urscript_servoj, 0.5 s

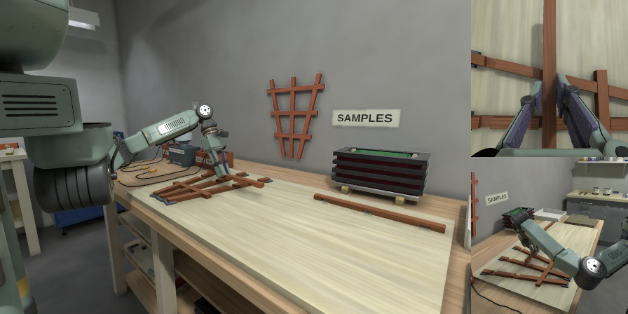R joints -69 87 69 90 69 100 63, 716 140 86, 1 -45 -89, -100 -2 0, 21. Torso joints 621. Base. Camera 144 -514 311, 68 70 -19, 71 -70 -2
servoj([-1.2091, 1.5097, 1.2039, 1.5623, 1.1973, 1.7513, 1.1035])
rq_move(210)
set_torso([0.621])
set_base([0.000, 0.000, 0.0000])

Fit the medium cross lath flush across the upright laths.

servoj([-1.2463, 1.5796, 1.3000, 1.2834, 1.1737, 1.7896, 1.4212])
rq_move(254)
set_base([0.000, 0.000, 0.0001])
